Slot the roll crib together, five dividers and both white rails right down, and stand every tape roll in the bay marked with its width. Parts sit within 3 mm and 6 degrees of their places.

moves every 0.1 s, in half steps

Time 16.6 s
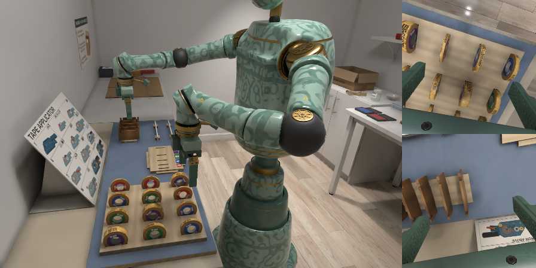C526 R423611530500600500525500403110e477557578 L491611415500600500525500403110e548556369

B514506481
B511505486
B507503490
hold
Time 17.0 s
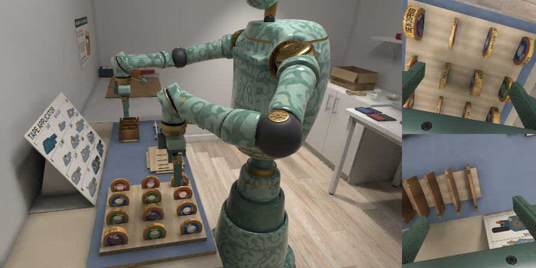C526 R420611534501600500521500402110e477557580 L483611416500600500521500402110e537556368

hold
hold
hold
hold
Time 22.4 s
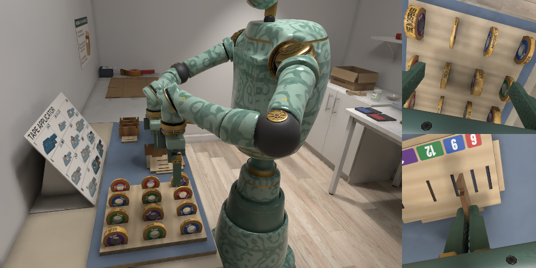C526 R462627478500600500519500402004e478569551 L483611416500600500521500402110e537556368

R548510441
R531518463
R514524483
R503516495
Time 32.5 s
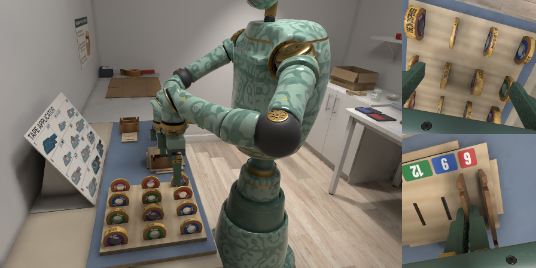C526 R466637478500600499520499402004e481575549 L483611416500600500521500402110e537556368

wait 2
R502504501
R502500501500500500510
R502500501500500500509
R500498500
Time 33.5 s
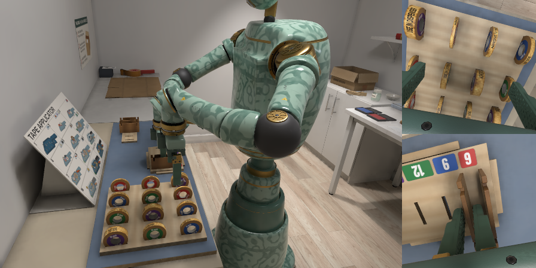C526 R466635478500600499520499402013e480574549 L483611416500600500521500402110e537556368

R482456529
R464468555
R452486573e497494561
R445496583
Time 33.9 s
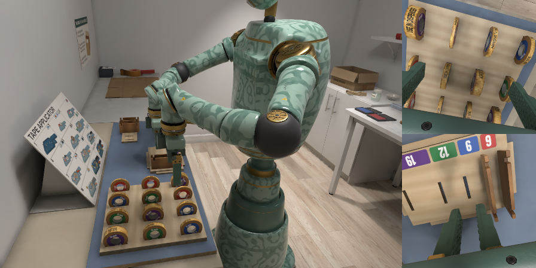C526 R460628488500600499520499402020e478570558 L483611416500600500521500402110e537556368

R444502585
R442502587
R444502585
R444500585503500499500
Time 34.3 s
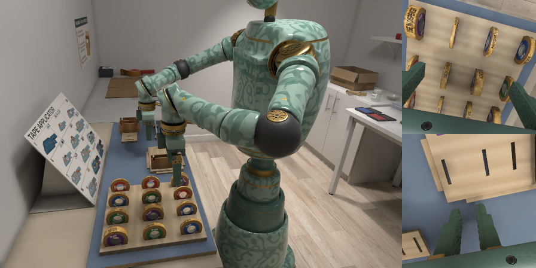C526 R447628506500600499520499402020e479569572 L483611416500600500521500402110e537556368

R444502585
R442500587
R442502587
R444500585
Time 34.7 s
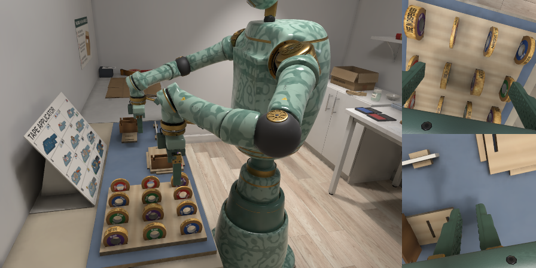C526 R435628525500600500520500402020e481567580 L483611416500600500521500402110e537556368

R444502585
R444500585
R445500583
R448500578
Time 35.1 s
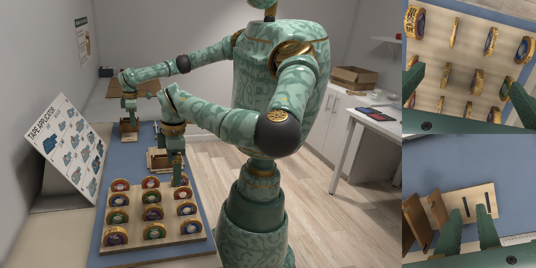C526 R423629543500600500520500402020e481565584 L483611416500600500521500402110e537556368

R460500558
R476500535
R490498515
R497498505
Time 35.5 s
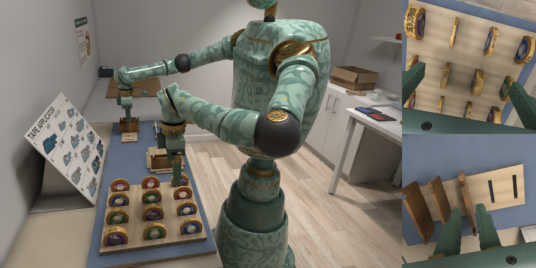C526 R417629551500600500520500402020e481564584 L483611416500600500521500402110e537556368

hold
hold
R501518498
R502538501
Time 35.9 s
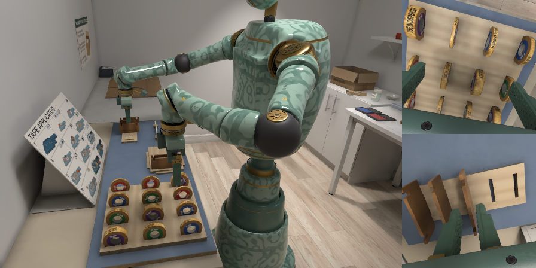C526 R417630552500600500520500402020e481565583 L483611416500600500521500402110e537556368

R502540501
R501530498497502501500
R501516498
hold
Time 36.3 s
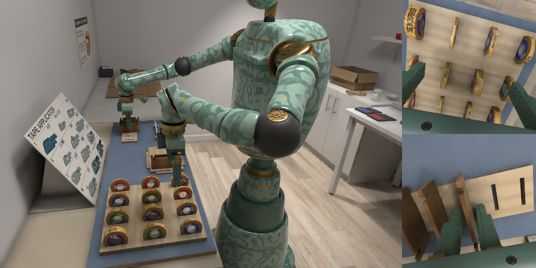C526 R417637551500600499519499402020e481568581 L483611416500600500521500402110e537556368

hold
R502498501502500501480
hold
hold
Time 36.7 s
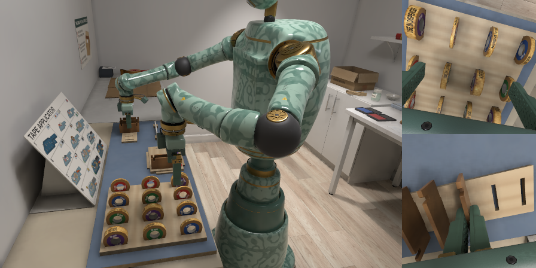C526 R417637552499600499519499402005e482568582 L483611416500600500521500402110e537556368

hold
hold
hold
R500472500
R502448497
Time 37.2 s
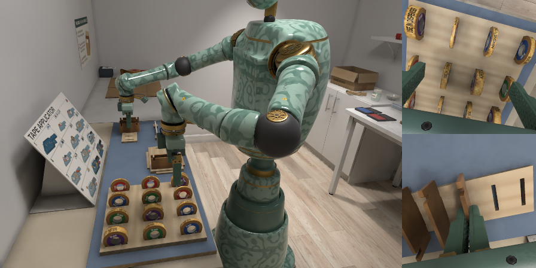C526 R417635552499600500519500402004e482567582 L483611416500600500521500402110e537556368

R520446475498500499500
R538462449
R553480427
R561492418
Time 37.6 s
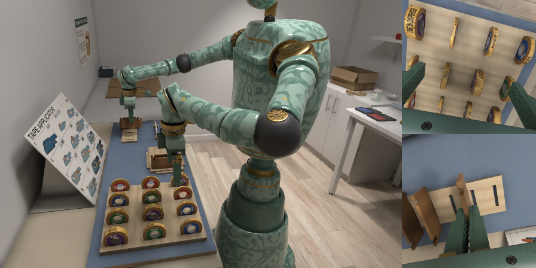C526 R423627542499600499519499402004e482565585 L483611416500600500521500402110e537556368

R565500416
R564500415
R565500414
R563500412
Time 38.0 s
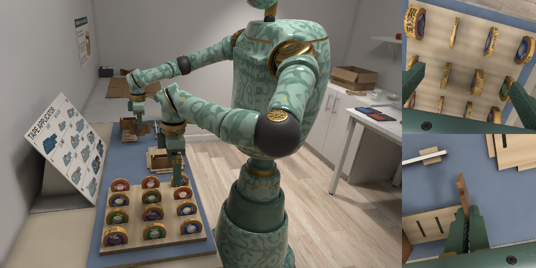C526 R437627524500600499519499402004e481567582 L483611416500600500521500402110e537556368

R562500414
R564500415
R564498415
R564498415
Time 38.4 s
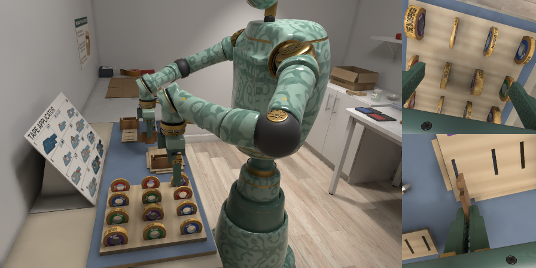C526 R450627505500600499519499402004e479569572 L483611416500600500521500402110e537556368

R563498417
R559500422
R546510437
R531520458
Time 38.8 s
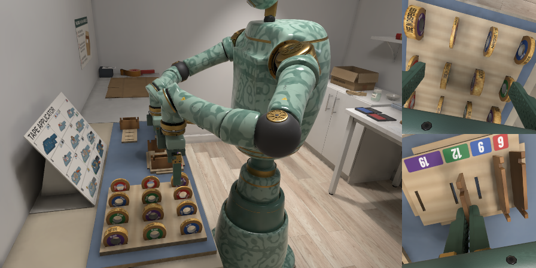C526 R462627490500600499519499402004e478570560 L483611416500600500521500402110e537556368

R516526480
R506528495
R503518499
hold
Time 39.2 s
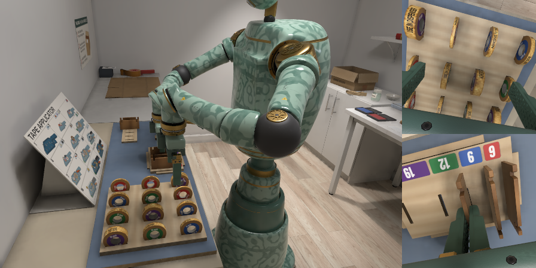C526 R465633486501600499519499402004e480573557 L483611416500600500521500402110e537556368

hold
R501506503500498500500
R501512503501498503500
R502510501
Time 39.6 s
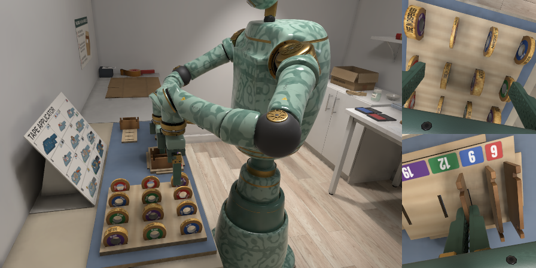C526 R465634486500600499520499402004e480574557 L483611416500600500521500402110e537556368

R502504497
R502504494
R502504494
R501502498
